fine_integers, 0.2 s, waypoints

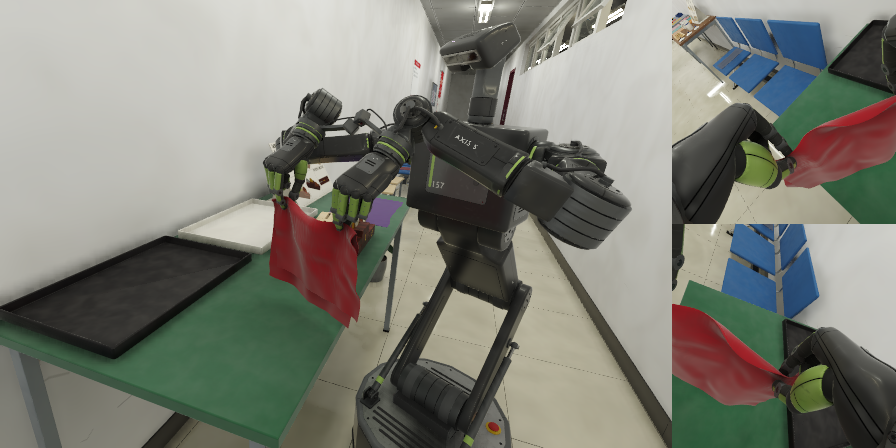R 488 -189 1019, 1 -4 -100, 100 0 1, 0, tips 16 40 122, 17 55 124, 7 45 63, -10 43 56, -22 42 51. L 488 -24 1020, 0 -21 -98, -100 -1 0, 0, tips 16 -39 123, 16 -54 125, 7 -44 67, -10 -42 59, -22 -41 53. Base. Camera 949 384 1235, -69 -64 -33, -69 72 6
48829,-18912,101877,21980,22026,-327,0,1567,4010,12248,1687,5505,12360,671,4518,6304,-985,4312,5617,-2199,4183,5106,48769,-2406,101966,21149,-21018,2279,0,1568,-3924,12345,1640,-5442,12470,661,-4410,6668,-981,-4183,5891,-2184,-4085,5346,0,0,0

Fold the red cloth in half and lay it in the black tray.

48828,-18906,101879,21978,22024,-328,0,1660,4435,12042,1755,4980,12155,668,4524,6302,-995,4273,5664,-2166,4185,5101,48766,-2398,101966,21148,-21018,2282,0,1553,-4223,12258,1738,-5163,12377,659,-4410,6679,-990,-4199,5850,-2124,-4073,5289,7,1,4
